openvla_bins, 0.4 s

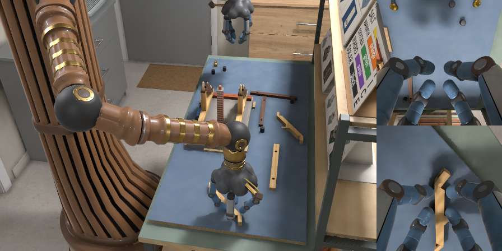R 139 251 1317, 5 79 61, -97 -11 21, 37, tips 0 -28 179, 28 0 179, 0 28 179, -28 0 179. L 210 -375 1833, 5 79 61, -53 -49 69, 27, tips 0 24 179, 24 0 179, 0 -23 179, -23 0 179. Base. Camera 1052, -5 -79 -61

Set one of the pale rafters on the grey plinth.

128 135 133 128 128 128 47 128 129 128 127 128 128 128 127 128 129 128 128 128 128 128 128 128 128 36 128 128 128 128 128 128 128 128 128 128 128 128 128 128 128
